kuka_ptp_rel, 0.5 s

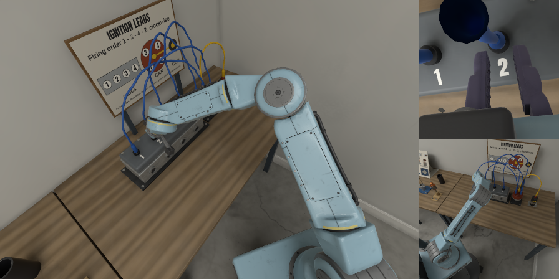R joints 0 53 56 89 -92 41 44, 641 364 164, 51 35 -79, 57 -82 0, 22. Torso joints 494. Base. Camera 123 258 711, 60 -13 -79, -29 -95 -6

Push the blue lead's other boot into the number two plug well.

PTP_REL {A1 10.06, A2 -12.12, A3 5.97, A4 18.28, A5 -0.92, A6 -3.28, A7 10.76}
GRIP(49.6)
